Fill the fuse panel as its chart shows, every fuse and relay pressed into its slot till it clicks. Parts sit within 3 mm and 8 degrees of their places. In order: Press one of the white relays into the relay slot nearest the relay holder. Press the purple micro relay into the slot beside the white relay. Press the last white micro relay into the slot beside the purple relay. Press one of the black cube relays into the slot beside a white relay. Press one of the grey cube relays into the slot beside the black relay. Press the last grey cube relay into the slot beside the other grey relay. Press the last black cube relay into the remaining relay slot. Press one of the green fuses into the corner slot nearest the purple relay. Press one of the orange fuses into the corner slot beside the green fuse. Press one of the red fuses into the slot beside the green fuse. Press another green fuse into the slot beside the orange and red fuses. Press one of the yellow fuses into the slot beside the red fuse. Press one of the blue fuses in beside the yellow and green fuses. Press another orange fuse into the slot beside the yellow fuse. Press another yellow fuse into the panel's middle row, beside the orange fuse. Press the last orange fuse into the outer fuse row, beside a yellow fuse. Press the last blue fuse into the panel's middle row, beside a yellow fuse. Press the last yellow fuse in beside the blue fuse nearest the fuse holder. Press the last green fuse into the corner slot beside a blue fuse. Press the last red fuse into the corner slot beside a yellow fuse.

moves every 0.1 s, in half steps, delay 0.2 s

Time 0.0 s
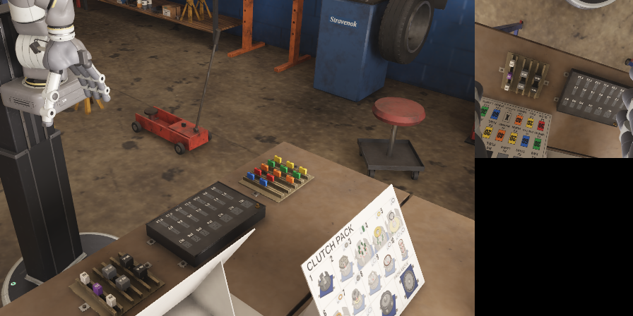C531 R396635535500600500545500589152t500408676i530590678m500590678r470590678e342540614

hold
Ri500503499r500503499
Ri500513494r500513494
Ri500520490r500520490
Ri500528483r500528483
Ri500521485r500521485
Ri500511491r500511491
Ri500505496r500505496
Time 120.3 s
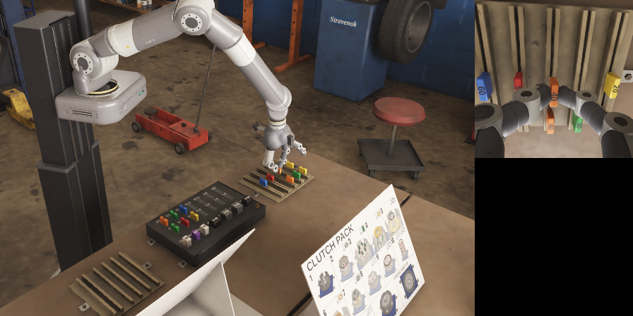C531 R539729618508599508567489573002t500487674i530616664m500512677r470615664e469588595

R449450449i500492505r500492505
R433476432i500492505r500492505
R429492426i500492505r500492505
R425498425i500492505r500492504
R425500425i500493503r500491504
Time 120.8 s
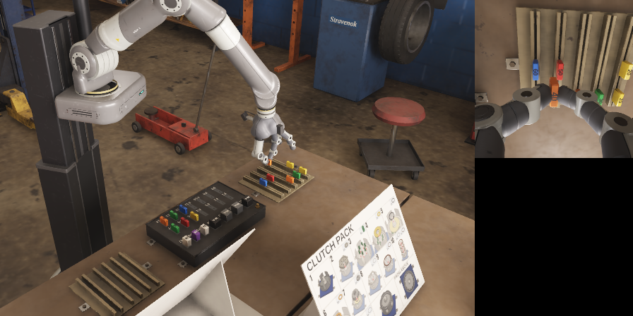C531 R525717604508599508567488573002t500487674i530603672m500512677r470603672e455574587

R427500427
R427500425
R425502425i500498501
R427502427
R427500427
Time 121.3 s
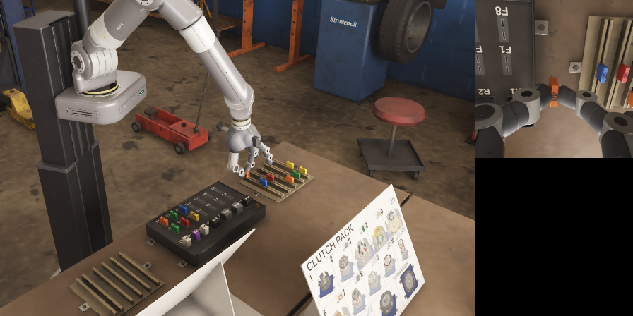C531 R504717583508599508567488574002t500487674i530596675m500512677r470595676e441568575

R427498425
R425500425
R427502427
R435514434
R449532449498500502500
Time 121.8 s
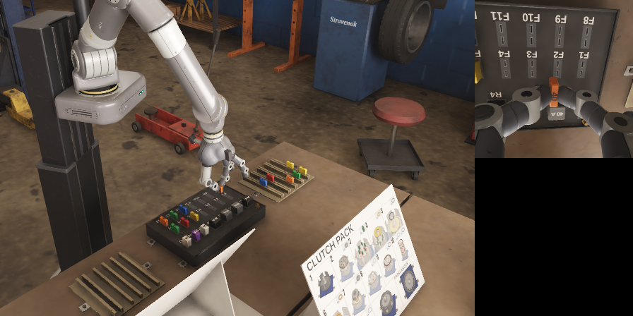C531 R484717562508599508567488574002t500487674i530595676m500512677r470595676e425565565

R469542467
R489538487
R498524498
R498508500
hold
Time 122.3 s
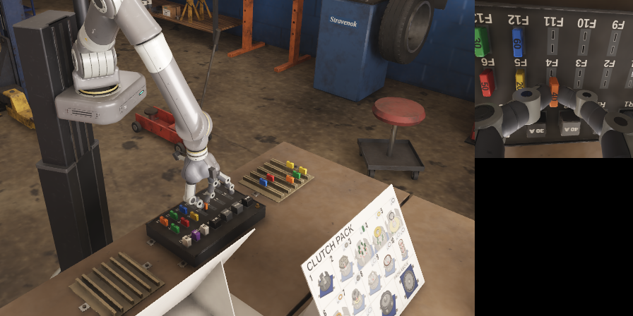C531 R476726555507599508567489574002t500487674i530595676m500512677r470595676e425570559

hold
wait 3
R500500502
hold
hold
hold
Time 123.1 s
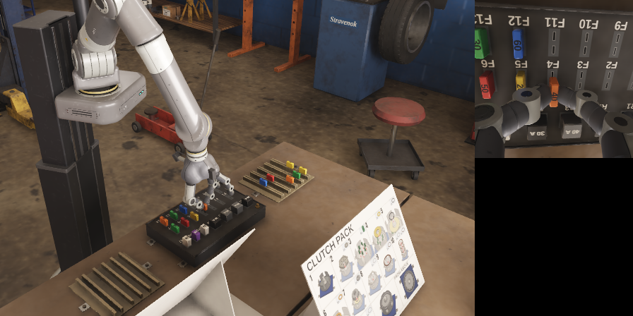C531 R476726555507599508567490574002t500487674i530595676m500512677r470595676e425570559

R500504502
R500508502
R500512502
R500512502
R500508500
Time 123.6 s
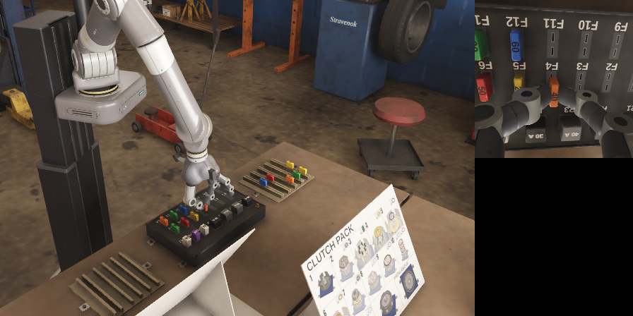C531 R476727555507599508567490574002t500487674i530595676m500512677r470595676e426571559

hold
hold
R500512500
R500520500
R500522500
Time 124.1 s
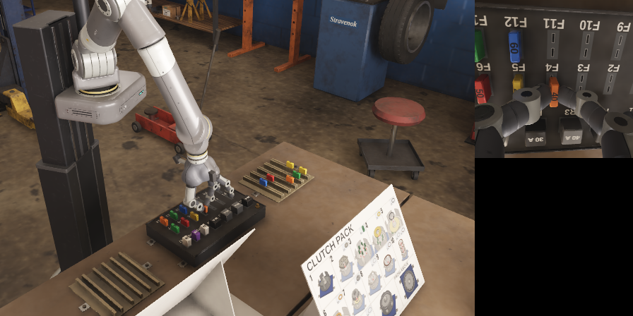C531 R476729555507599507567490574002t500487674i530595676m500512677r470595676e427572558

R500524502
R500520502
hold
hold
R500506502t500512495m500479491
R500500502t500501500m500499500
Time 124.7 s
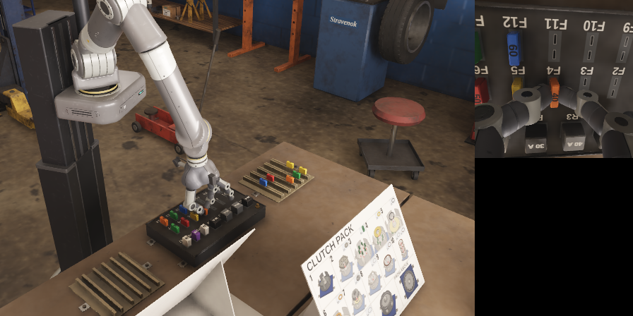C531 R476731555507599507567490574002t500487674i530595676m500512677r470595676e428573558

R500498502t500499500m500501500
Rt500499500m500501500
R500498502
R500494502t500500499i500502499m500500499r500502499
R500472502
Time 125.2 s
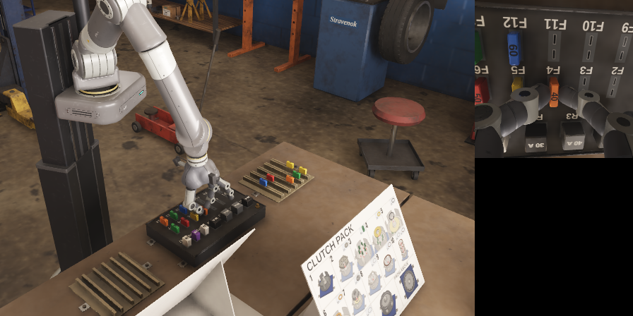C531 R476730555507599508567490574007t500484675i530595676m500514677r470595676e428573558

R505450506
R525446526i500503499r500503499
R549458550t500499501i500515492m500502501r500515492
R567478566t500497501i500519489r500520489
R573494571i500516490m500502501r500519488
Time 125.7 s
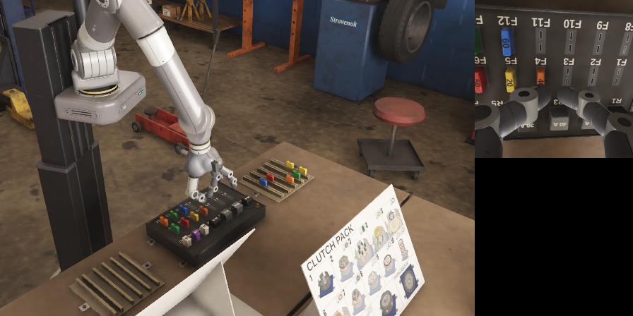C531 R481720561507599507567490574007t500484674i530601674m500514677r470601673e426566564

R571500574t500497501i500514490m500502501r500513490
R571500576t500498501i500510492r500508493
R573500575502500498500i500507494r500506495
R573500573
R571500574i500502498e547518534
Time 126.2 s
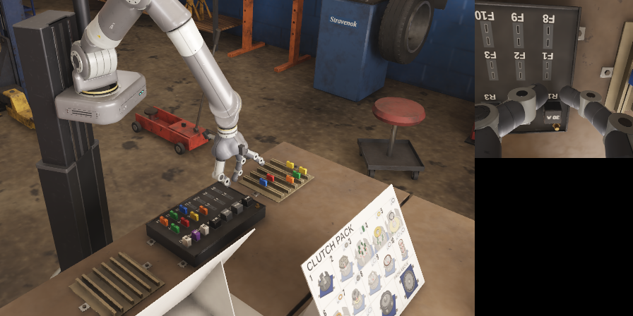C531 R502719582507599508567489573012t500481675i530623659m500517678r470623658e441568575

R571500574e547520534
R573498573e546522538
R573500573
R573500575
R571500574
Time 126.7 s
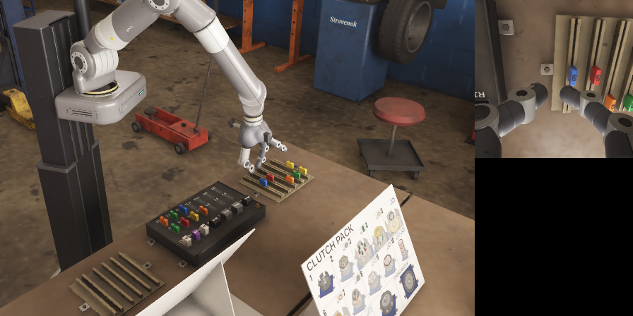C531 R522719602507599508567489573013t500481676i530624657m500517678r470625657e455574586

R571500574
R571500574
R571502574
R569506572
R560522563
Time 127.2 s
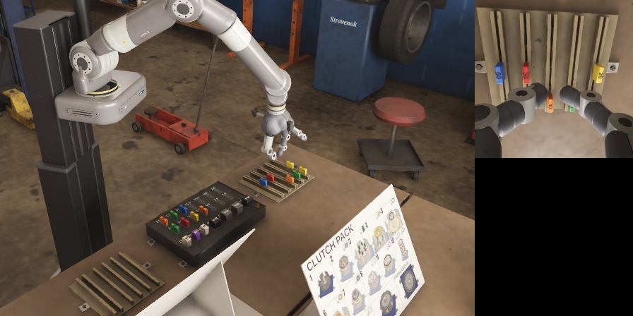C531 R542719623507599508567489573013t500481676i530625657m500517678r470625657e467583598

R549536548
R529540527
R511534509
R500518500
hold
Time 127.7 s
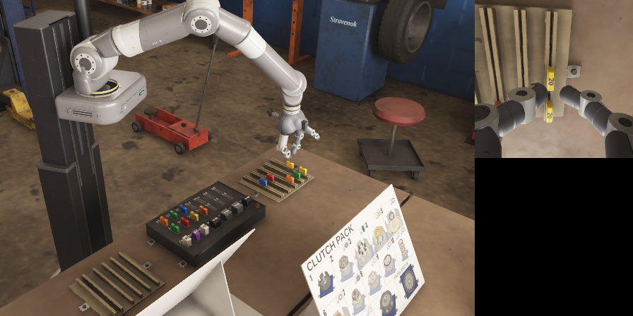C531 R553727634507599508567489573013t500481676i530625657m500517678r470625657e476595606

hold
hold
R502512498
R502524496
R500530498
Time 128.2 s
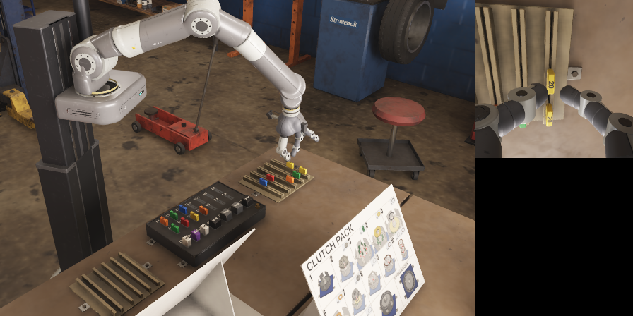C531 R553729634508599508567489573013t500481676i530625657m500517678r470625657e476596606

R500528500t500503500m500496500
R500520500t500504500m500495500
R500512500t500504500m500495500
Rt500504500m500495500
Rt500504499i500499501m500492497
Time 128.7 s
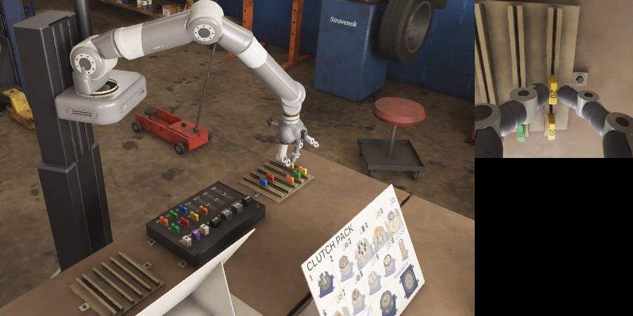C531 R553735633508599508567489573007t500484676i530625657m500514678r470625657e478600606

Rt500514494i500494505m500477488r500496503
R500496500t500523488i500493506m500464478r500493506
R500480500t500526486i500492506m500461476r500493506
R498458498t500526486i500492506m500461476r500492506
R491434493i500492506r500492506
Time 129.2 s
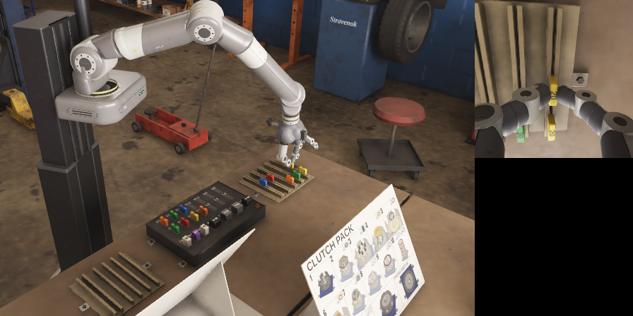C531 R553734633508599508567489573002t500486675i530618663m500511677r470619662e477599606

R482420484i500492505r500492506
R462436461i500492505r500492505
R442462441i500492505r500492505
R431484428i500492505
R427494425i500492505r500494503
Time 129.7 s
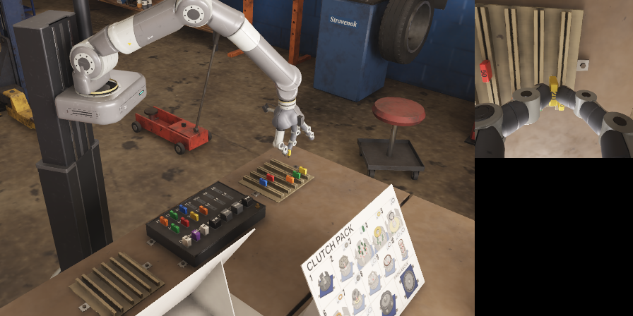C531 R545718625508599508567488573002t500486675i530606671m500511677r470606671e468583600

R427500427
R427500427r500495502
R427500425i500499500r500495502e457474450
R427500427r500495502e455478452
R429500426
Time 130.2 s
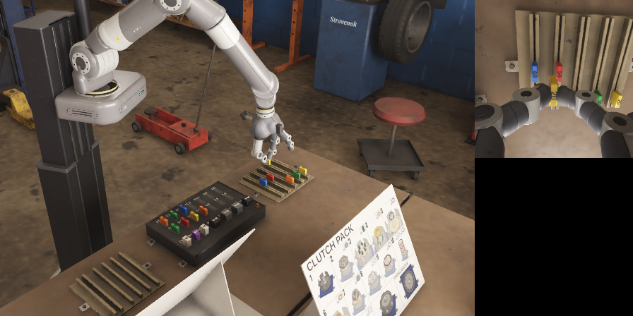C531 R525717605508599508567488573002t500486675i530598676m500511677r470598675e455573587

R427502427i500498501
R427500427
R427500427
R429500426
R427502427
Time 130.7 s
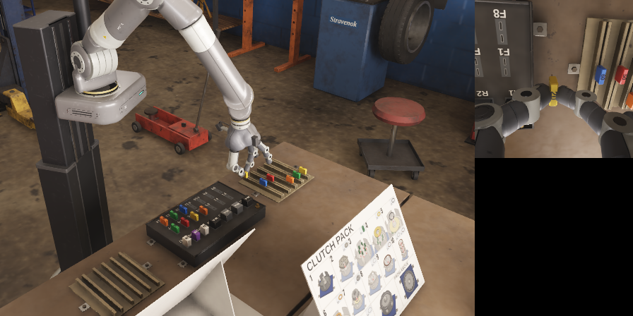C531 R504717584508599508567488574002t500486675i530596676m500511677r470595676e441568576

R427502427
R429506428
R444522441
R460538460
R480540480
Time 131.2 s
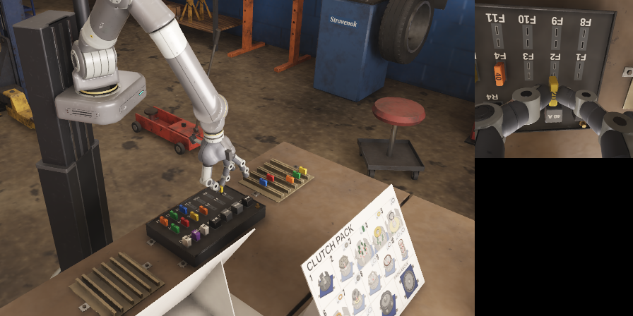C531 R485719565508599508567488573002t500486675i530596676m500511677r470595676e428566565

R493532493
R500516500
R500504500498500500500
hold
hold
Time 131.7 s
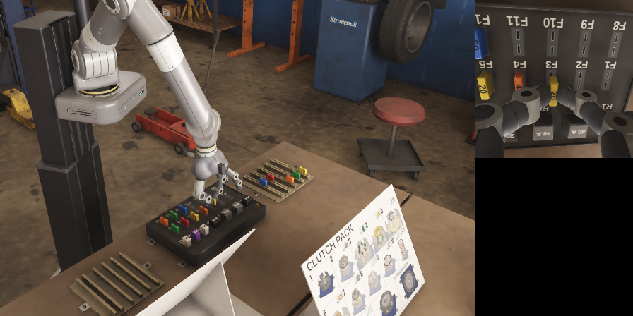C531 R483726562508599508567489574002t500486675i530596676m500511677r470595676e430570562

R500502502
R500506502
R500510500
R502512500
R500508500
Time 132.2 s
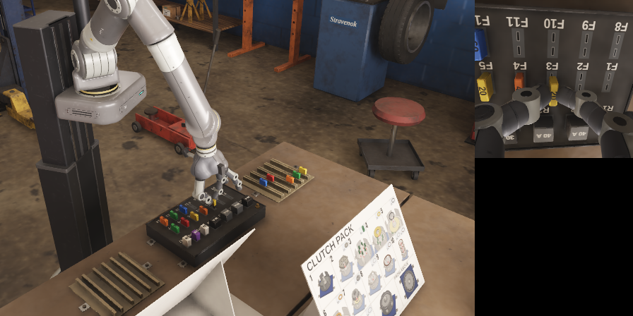C531 R483727562508599508567489574002t500486675i530596676m500511677r470595676e431571562

hold
hold
R500512500
R500520500
R500522500
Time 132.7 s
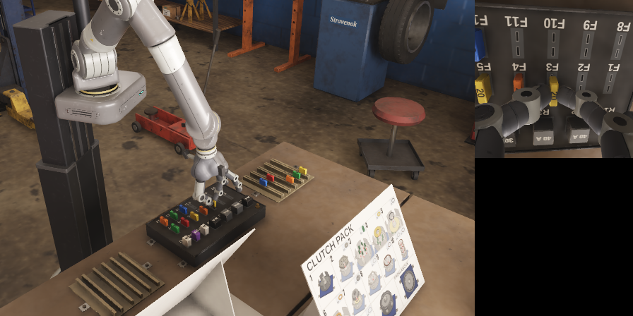C531 R483729562508599508567489574002t500486674i530596676m500511677r470595676e432572562

R498524500
R500520500
hold
hold
R500508500t500513494m500478490
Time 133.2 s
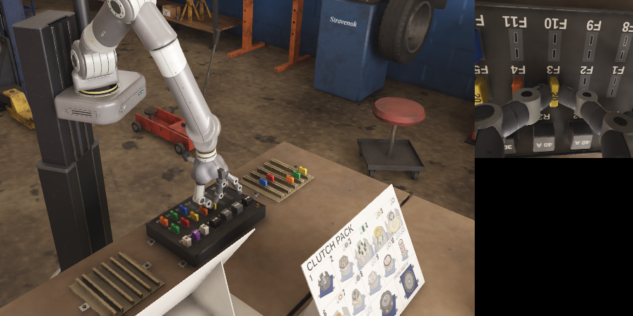C531 R483731562508599508567489574002t500487674i530596676m500512677r470595676e434574561

R500500500t500501500m500499500
R500498500t500499500m500501500
Rt500498500m500502500
R500498500
R500494500
R500472500t500500499
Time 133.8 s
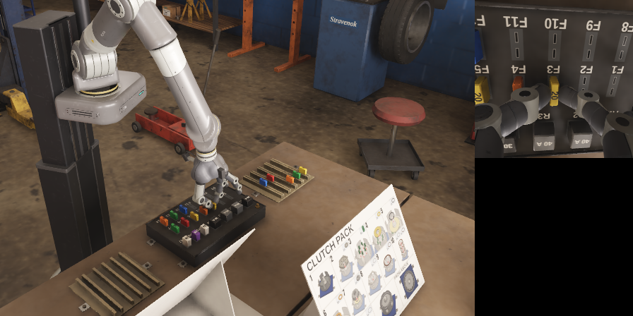C531 R483730562508599508567489574007t500484675i530596676m500515678r470595676e433573562

R504452504
R526448520i500505497m500501500r500505497
R554460539t500499501i500516491m500502500r500516492
R573478549t500498501i500522486r500517490
R581492555t500497502i500518488r500516490
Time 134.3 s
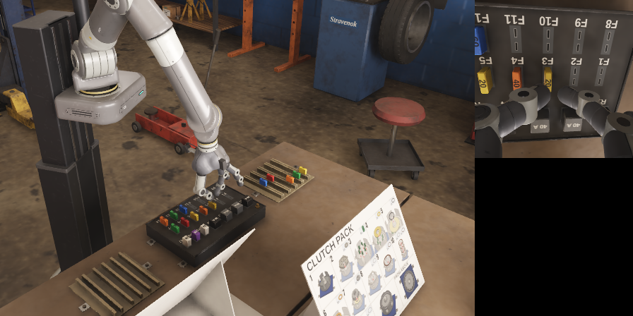C531 R487720565508599508567489574008t500484674i530598675m500515678r470598674e431567567

R582500557i500513490r500514489
R582500557i500508493m500501500r500511492
R582500557i500506495r500508494
R582500557
R582500557r500501499
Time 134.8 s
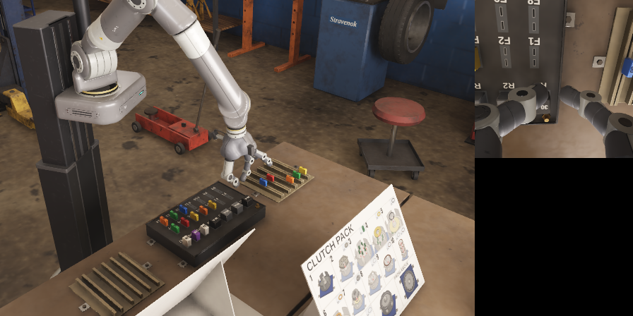C531 R509719580507599508567489573012t500481676i530622659m500517678r470623659e446572575

R582500557
R582500557
R582500557r500502498
R582502557
R578510555
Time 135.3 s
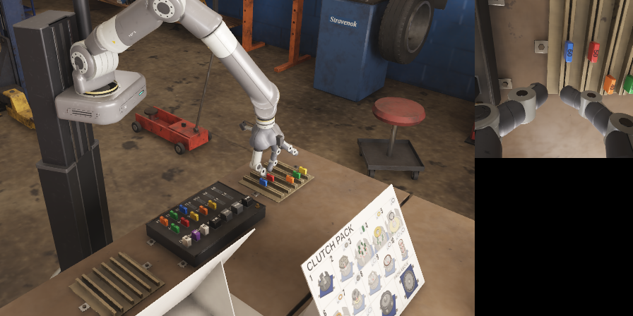C531 R532719596507599508567489574013t500481676i530625657m500517678r470623659e460580585

R565524546
R549536534
R528538517
R511532507
R502518500
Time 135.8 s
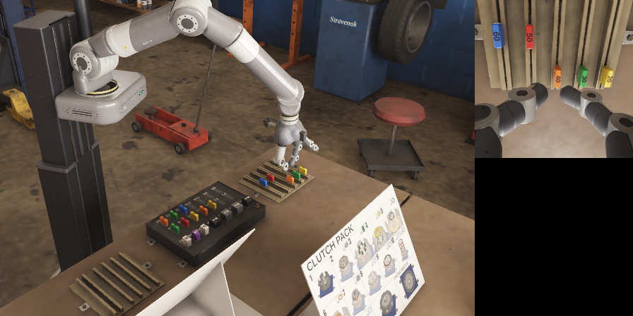C531 R550725609507599508567490574013t500481676i530625657m500517678r470623659e471593592

hold
hold
hold
R500512500
R500524500
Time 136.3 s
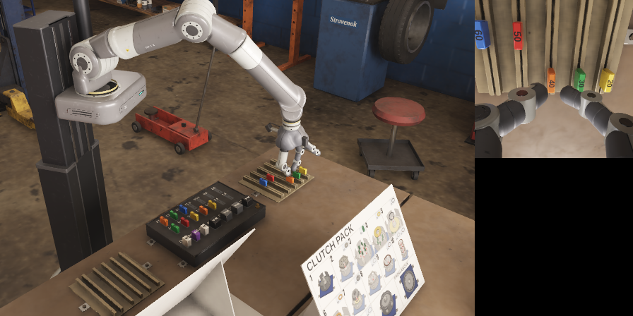C531 R550728609508599508567489574013t500481676i530625657m500517678r470623659e471594592

R500530500
R500528500t500504500m500497500r500502498
R498520500t500505500m500496500
R500510498t500505500
R500504500t500505500m500496500
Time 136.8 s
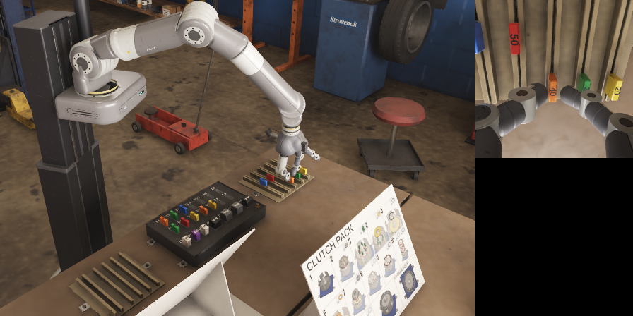C531 R550735609507599508567489574010t500482676i530625657m500516678r470622659e473599592

R500502500t500504498i500499501m500493497r500502498
Rt500514493i500494505m500477489r500499501
R500498500t500523487i500493506m500464479r500496504
R500480500t500525486i500492506m500461477r500493506
R498460500t500525487i500492506r500492506e487476489
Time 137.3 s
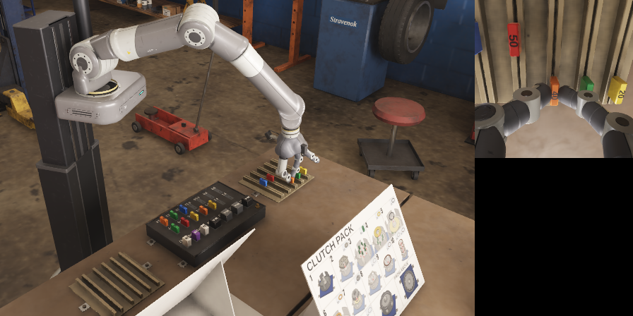C531 R550736609508599508567489574003t500487675i530622660m500513677r470621661e474599592

R492434497i500492506r500492506e477456488
R481422490i500492505r500493505e467440491
R456434478i500492505r500494504e456434484
R428458465i500492505e449438475
R413480456i500492505r500497502
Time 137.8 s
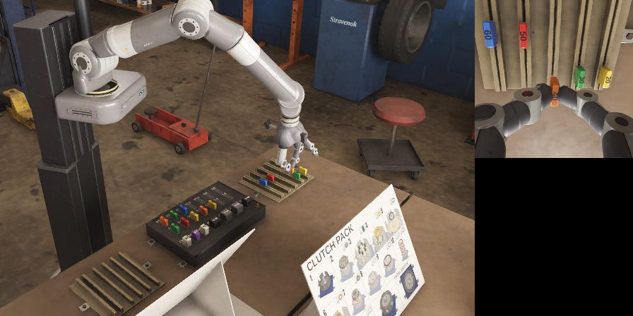C531 R547721607508599508567489574002t500487675i530609668m500513677r470610669e466586589

R409494454i500492505r500497502
R409502454i500493504
R409502454
R409500454
R409500454
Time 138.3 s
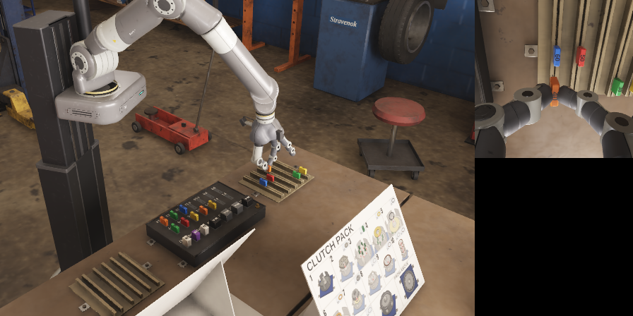C531 R523717595508599508567489574002t500487675i530598675m500513677r470605672e451573581

R409500454
R409500454
R409500454
R409500454
R409502456
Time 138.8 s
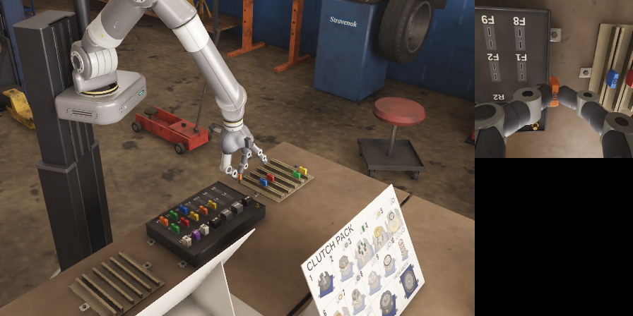C531 R498717583508599508567489574002t500487675i530597676m500513677r470605672e437565575

R412508458
R430524464
R451540474
R477540488
R494530497
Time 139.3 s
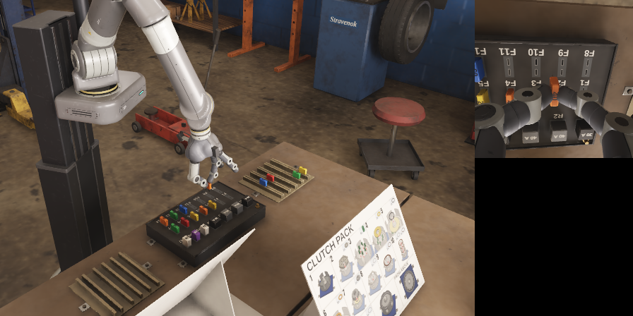C531 R475721572508599508567488574002t500487675i530597676m500513677r470604672e427564568

R498514500
hold
R500500500
hold
hold
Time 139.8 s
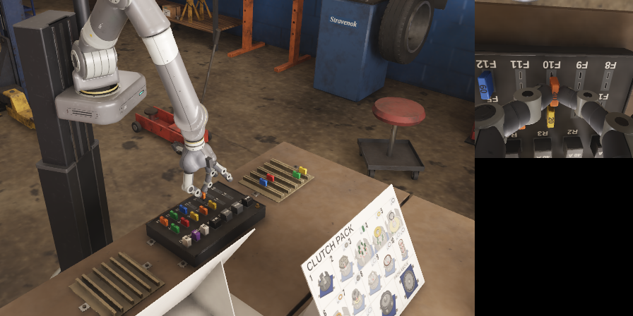C531 R473726571508599508567489574002t500487675i530597676m500513677r470604672e430566567

R500502500
R500506500
R500510500
R500512500
R500508500
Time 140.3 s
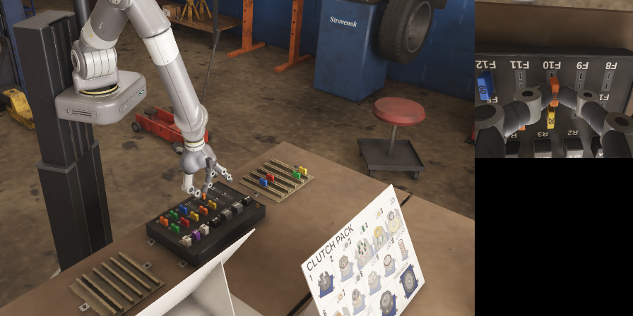C531 R474727571508599508567489574002t500487675i530597676m500513677r470604672e431567567

R500504500
hold
hold
R500512500
R500520500
R502522500
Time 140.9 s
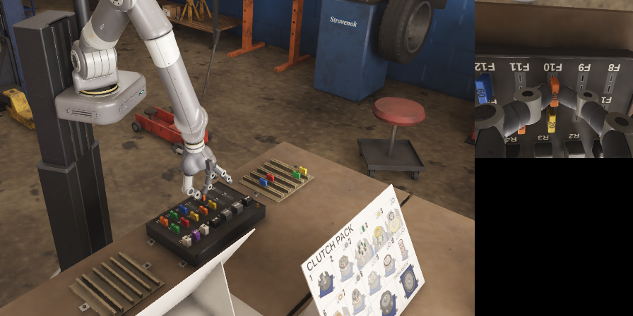C531 R473728571508599508567489574002t500487675i530597676m500513677r470604672e432568566

R500524500
R500520500
hold
hold
R502508500t500513495m500479491
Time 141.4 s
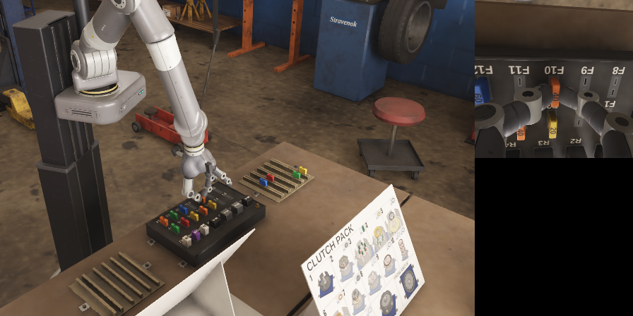C531 R473731571508599508567489574002t500488674i530597676m500513677r470604672e434569566

R502500500t500500501m500499500
R502500500t500499500m500501500
R502500500t500498499m500502500
hold
R500494502
R500472500
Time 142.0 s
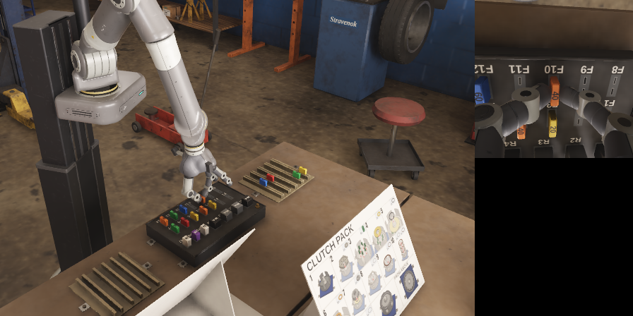C531 R474730570508599508567489574008t500485675i530597676m500516677r470604672e433569566

R504450504m500499500
R530448519t500499500i500505497r500504498
R560460539t500498501i500515491m500501500r500510493
R579480551t500497501i500520487r500513490
R585494554t500497501i500516489r500510492
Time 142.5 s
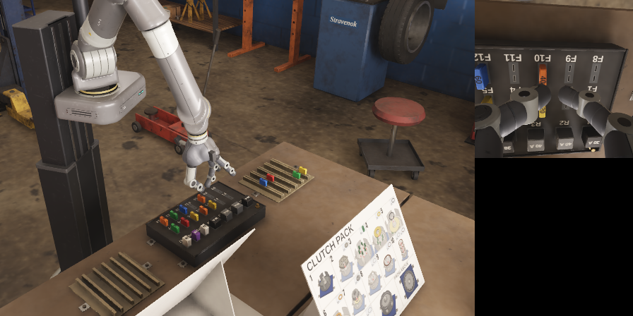C531 R480720575508599508567489574008t500484674i530602673m500515677r470608670e430563571

R587500554i500513490m500501501r500509493
R585500554t500498501i500509493r500506495
R585500554r500506495
R585500554i500503497
R585502554r500513489
